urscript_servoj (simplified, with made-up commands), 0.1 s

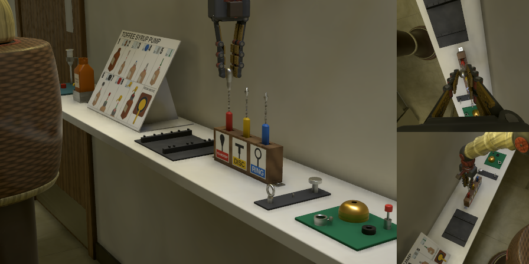R joints 39 21 33 87 0 38 78, 487 -364 239, 0 0 -100, 90 -45 0, 21. Torso joints 427. Camera -669 -1382 482, 69 67 -25, 70 -72 -1
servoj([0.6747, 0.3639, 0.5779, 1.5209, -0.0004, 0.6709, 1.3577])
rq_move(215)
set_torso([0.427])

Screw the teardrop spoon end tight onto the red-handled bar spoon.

servoj([0.6744, 0.3609, 0.5755, 1.5214, -0.0004, 0.6770, 1.3644])
rq_move(181)
